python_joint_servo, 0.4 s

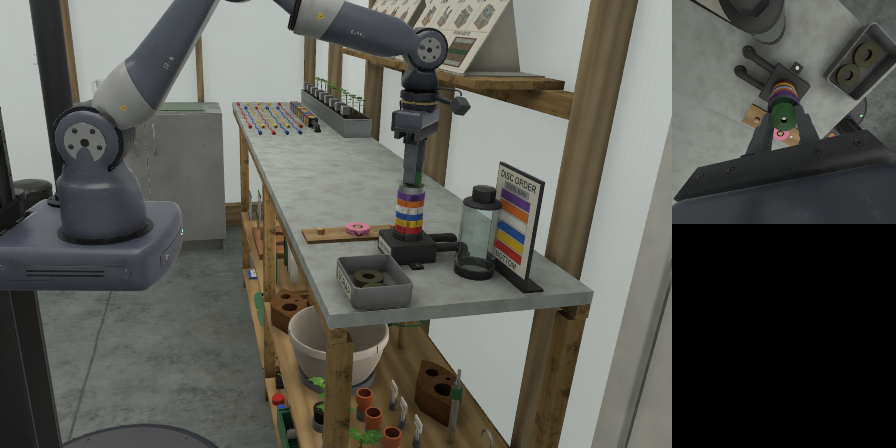R joints -2 47 57 0 76 -148, 623 22 167, 0 0 -100, -49 -87 0, 32. Torso joints 544. Base. Camera 414 -975 434, 6 94 -35, 100 -6 4
arm.servo_j([-0.038, 0.813, 1.003, 0.003, 1.326, -2.591])
arm.gripper.move(0.032)
torso.move(0.544)
base.move(0.000, 0.000, 0.000)

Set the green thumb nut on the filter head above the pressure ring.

arm.servo_j([-0.038, 0.814, 1.008, 0.002, 1.317, -1.679])
arm.gripper.move(0.000)
